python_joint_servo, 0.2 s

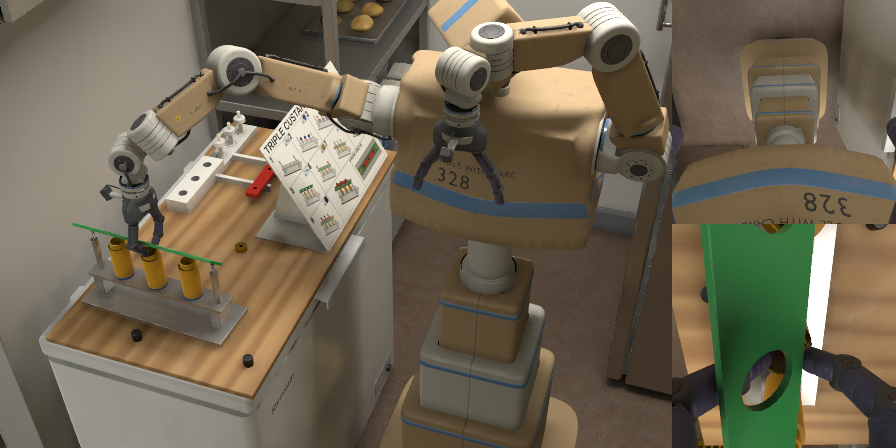R joints -40 136 -15 67 -35 54 -68, 352 -646 193, 0 0 -100, -100 6 0, 17, tips 0 -16 143, 0 17 144. L joints 167 -14 -126 76 -28 84 -63, 284 -10 434, 0 0 -100, 0 -100 0, 126, tips 0 75 146, 0 -74 147. Torso joints 541. Base. Camera 1533 293 1390, -72 -31 -63, -36 93 -5
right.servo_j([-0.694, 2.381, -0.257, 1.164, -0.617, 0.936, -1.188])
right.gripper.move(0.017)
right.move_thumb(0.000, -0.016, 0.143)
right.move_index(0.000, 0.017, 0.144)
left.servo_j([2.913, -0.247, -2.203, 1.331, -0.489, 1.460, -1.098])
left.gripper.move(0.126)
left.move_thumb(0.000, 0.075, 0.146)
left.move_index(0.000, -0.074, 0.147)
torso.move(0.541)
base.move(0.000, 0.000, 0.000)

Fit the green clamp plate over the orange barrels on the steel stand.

right.servo_j([-0.688, 2.385, -0.263, 1.166, -0.619, 0.943, -1.191])
right.gripper.move(0.002)
right.move_thumb(0.000, -0.005, 0.139)
right.move_index(0.000, -0.004, 0.136)
left.servo_j([2.917, -0.243, -2.201, 1.337, -0.491, 1.458, -1.097])
